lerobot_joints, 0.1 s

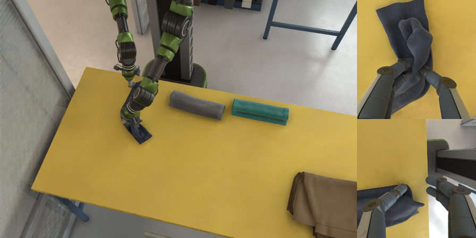R joints -27 -9 91 -11 -62 -150, 361 -80 826, -31 0 -95, -95 0 31, 36, tips 0 -27 146, 12 26 146, -12 26 147. L joints -17 33 34 44 -40 115, 628 -9 833, -2 -7 -100, 57 -82 5, 0, tips 0 8 147, 12 -8 148, -12 -8 148. Torso joints 779. Base. Camera 1323 444 2328, -45 -14 -88, -24 97 -3
{"right_j1.pos": -26.6, "right_j2.pos": -8.8, "right_j3.pos": 91.0, "right_j4.pos": -10.9, "right_j5.pos": -62.4, "right_j6.pos": -149.9, "right_grip.pos": 28, "right_thumb_x.pos": 0.0, "right_thumb_y.pos": -26.9, "right_thumb_z.pos": 145.5, "right_index_x.pos": 11.5, "right_index_y.pos": 25.8, "right_index_z.pos": 146.4, "right_middle_x.pos": -11.5, "right_middle_y.pos": 26.1, "right_middle_z.pos": 146.6, "left_j1.pos": -17.0, "left_j2.pos": 32.6, "left_j3.pos": 33.7, "left_j4.pos": 44.2, "left_j5.pos": -40.2, "left_j6.pos": 115.1, "left_grip.pos": 0, "left_thumb_x.pos": 0.0, "left_thumb_y.pos": 8.4, "left_thumb_z.pos": 147.3, "left_index_x.pos": 11.5, "left_index_y.pos": -8.3, "left_index_z.pos": 148.2, "left_middle_x.pos": -11.5, "left_middle_y.pos": -8.1, "left_middle_z.pos": 148.2, "t1.pos": 778.9, "forward.pos": 0.0, "left.pos": 0.0, "turn_left.pos": 0.0}

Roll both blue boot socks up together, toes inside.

{"right_j1.pos": -26.6, "right_j2.pos": -8.7, "right_j3.pos": 90.7, "right_j4.pos": -10.9, "right_j5.pos": -62.4, "right_j6.pos": -149.9, "right_grip.pos": 30, "right_thumb_x.pos": 0.0, "right_thumb_y.pos": -29.1, "right_thumb_z.pos": 146.2, "right_index_x.pos": 11.5, "right_index_y.pos": 26.4, "right_index_z.pos": 146.7, "right_middle_x.pos": -11.5, "right_middle_y.pos": 27.1, "right_middle_z.pos": 146.5, "left_j1.pos": -17.2, "left_j2.pos": 32.8, "left_j3.pos": 32.8, "left_j4.pos": 44.2, "left_j5.pos": -39.1, "left_j6.pos": 115.7, "left_grip.pos": 0, "left_thumb_x.pos": 0.0, "left_thumb_y.pos": -3.1, "left_thumb_z.pos": 142.6, "left_index_x.pos": 11.5, "left_index_y.pos": 1.1, "left_index_z.pos": 144.3, "left_middle_x.pos": -11.5, "left_middle_y.pos": 0.6, "left_middle_z.pos": 144.6, "t1.pos": 778.8, "forward.pos": -0.1, "left.pos": 0.0, "turn_left.pos": 0.0}
